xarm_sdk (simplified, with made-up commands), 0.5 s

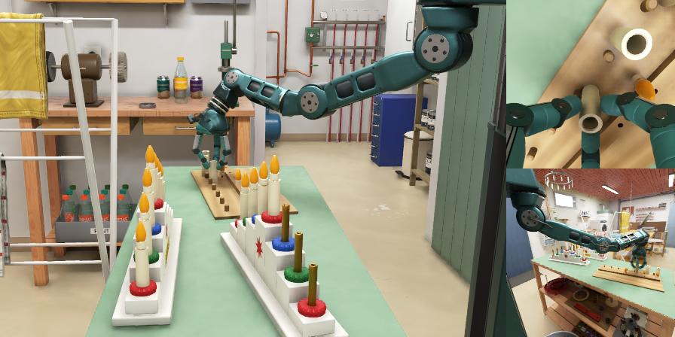R 647 -243 65, 0 0 -100, -89 -45 0, 24, tips 0 -19 152, 17 10 153, -19 11 152. Base. Camera 343 1350 479, 11 -96 -25, -99 -12 1
arm.set_servo_cartesian([647.4, -243.4, 65.4, -179.8, -0.1, -63.2])
arm.set_gripper_position(136)
arm.move_thumb(0.0, -18.7, 152.2)
arm.move_index(16.7, 9.6, 152.6)
arm.move_middle(-19.3, 11.2, 152.0)
base.move(0.0, 0.0, 0.0)

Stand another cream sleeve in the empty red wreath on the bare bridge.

arm.set_servo_cartesian([647.3, -242.9, 86.8, -179.8, -0.1, -63.2])
arm.set_gripper_position(13)
arm.move_thumb(0.0, -13.4, 152.2)
arm.move_index(9.7, 5.4, 150.7)
arm.move_middle(-14.8, 8.0, 150.8)
